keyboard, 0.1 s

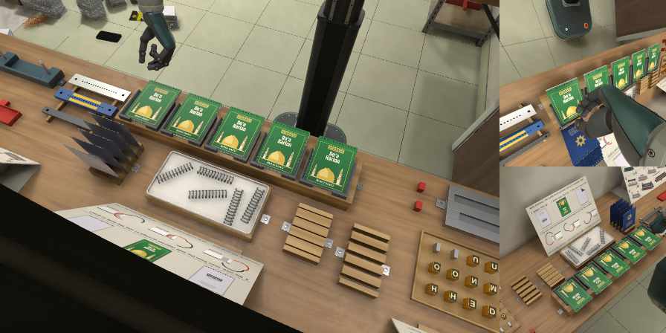R -272 632 683, -61 70 -38, 78 62 -10, 10, tips 15 35 124, 24 59 125, 6 59 126, -10 40 66, -21 39 60. Base. Camera 817, 1 87 49, 100 -1 0

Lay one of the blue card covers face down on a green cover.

> a5 r7 s10 k1 e8 l3
